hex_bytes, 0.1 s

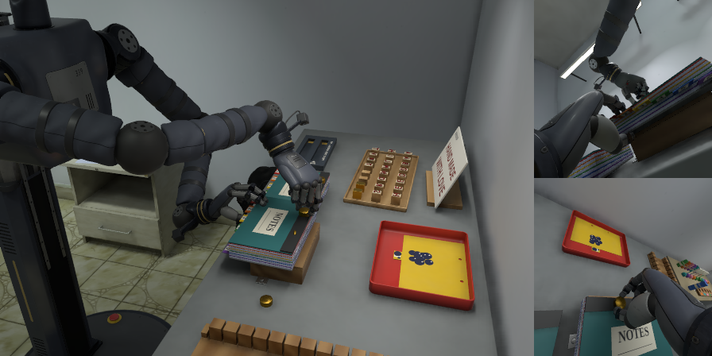R 77 543 925, 1 100 0, 70 0 -72, 10, tips 15 30 124, 16 64 125, 6 45 63, -10 42 56, -22 42 51. L -25 585 989, 93 19 -30, -18 98 6, 35, tips 16 -23 124, 24 -73 125, 7 -73 124, -11 -43 56, -22 -42 51. Base. Camera 1433, -1 45 89, 100 2 0

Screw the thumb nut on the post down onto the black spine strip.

7FC8037FB800800800FFF7FC7F08077F980E801800800800800800800800800800800800800800800800CBC800800800800800800800800800800800800800800800800800800
